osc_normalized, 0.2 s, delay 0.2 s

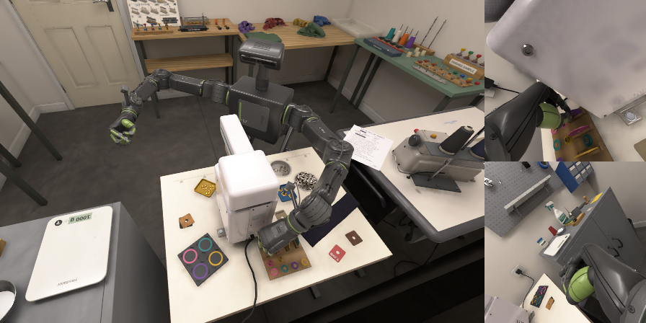R 580 -288 960, 35 92 -17, 94 -35 0, 0, tips 21 44 80, 17 48 125, 6 44 74, -10 40 66, -22 39 60. L 635 304 819, -1 0 -100, -69 72 1, 0, tips 15 -42 124, 17 -55 126, 6 -44 68, -10 -40 60, -21 -40 55. Base. Camera 940 333 1515, -62 -28 -73, -45 89 4

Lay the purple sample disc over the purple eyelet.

[0.000, 0.000, 0.000, 0.000, 0.000, 0.000, 1.00, 0.000, 0.000, 0.000, 0.000, 0.000, 0.000, 0.000, 0.000, 0.000, 0.000, 0.000, 0.000, 0.000, 0.000, 0.000, -0.001, 0.001, 0.131, 0.000, 0.000, 0.000, 1.00, 0.000, 0.000, 0.000, 0.000, 0.000, 0.000, 0.000, 0.000, -0.011, 0.000, 0.000, 0.000, -0.002, -0.005, -0.007, 0.000, 0.000, 0.000]
